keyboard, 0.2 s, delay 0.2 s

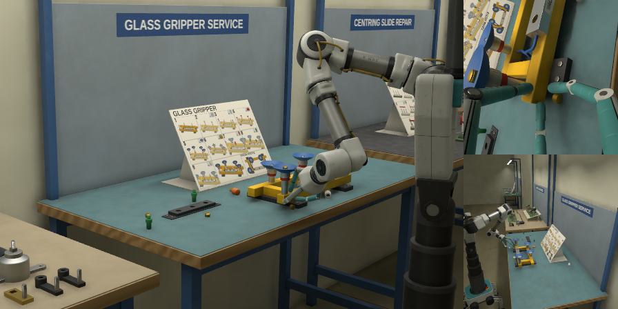R 199 573 2059, -29 53 80, 18 85 -50, 25, tips 0 -19 200, 16 9 200, -17 9 200. Base. Camera 618, 0 21 98, 100 -2 0

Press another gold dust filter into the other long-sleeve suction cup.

> d1 f11 s1 e1
